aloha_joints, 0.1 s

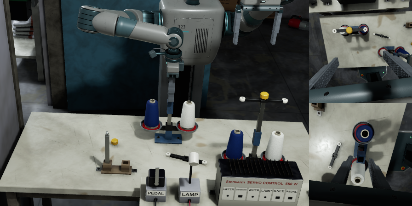R joints 114 36 -104 120 -73 81 -5, 500 -144 223, 0 0 -100, -100 10 0, 46. L joints 130 12 -102 49 -58 113 -140, 657 123 538, 0 0 -100, 0 -100 0, 128. Torso joints 587. Base. Camera 2170 -398 1169, -86 10 -50, 9 100 4
[2.267, 0.205, -1.773, 0.853, -1.011, 1.974, -2.448, 1.00, 1.995, 0.636, -1.815, 2.091, -1.268, 1.415, -0.084, 0.36, 0.587, 0.000, 0.000, 0.000]

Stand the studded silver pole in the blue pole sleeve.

[2.267, 0.204, -1.773, 0.851, -1.011, 1.975, -2.449, 1.00, 2.021, 0.690, -1.803, 2.016, -1.241, 1.481, -0.195, 0.36, 0.587, 0.000, 0.000, 0.000]
